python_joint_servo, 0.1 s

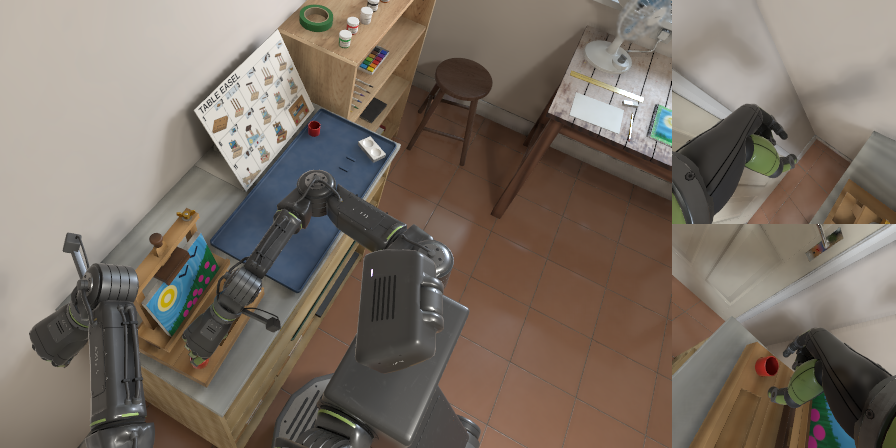R joints 83 15 -89 108 64 -56 3, 404 116 117, 30 -1 -95, 1 100 0, 36, tips 15 12 124, 14 82 126, 7 44 74, -10 40 65, -22 39 59. L joints 137 38 -115 91 86 -98 110, 536 278 378, 19 -9 -98, -42 -91 0, 15, tips 15 -26 125, 15 -68 126, 6 -44 74, -10 -41 66, -21 -39 60. Torso joints 422. Base. Camera 49 358 1276, 19 -51 -84, -87 -49 10
right.servo_j([1.451, 0.264, -1.550, 1.884, 1.114, -0.969, 0.051])
right.gripper.move(0.036)
right.move_thumb(0.015, 0.012, 0.124)
right.move_index(0.014, 0.082, 0.126)
right.move_middle(0.007, 0.044, 0.074)
right.move_ring(-0.010, 0.040, 0.065)
right.move_little(-0.022, 0.039, 0.059)
left.servo_j([2.388, 0.671, -2.015, 1.585, 1.499, -1.710, 1.920])
left.gripper.move(0.015)
left.move_thumb(0.015, -0.026, 0.125)
left.move_index(0.015, -0.068, 0.126)
left.move_middle(0.006, -0.044, 0.074)
left.move_ring(-0.010, -0.041, 0.066)
left.move_little(-0.021, -0.039, 0.060)
torso.move(0.422)
base.move(0.000, 0.000, 0.000)

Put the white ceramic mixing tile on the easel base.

right.servo_j([1.463, 0.348, -1.524, 1.982, 1.044, -1.040, 0.210])
right.gripper.move(0.037)
right.move_thumb(0.015, 0.011, 0.124)
right.move_index(0.014, 0.083, 0.126)
right.move_ring(-0.010, 0.041, 0.065)
right.move_little(-0.021, 0.039, 0.060)
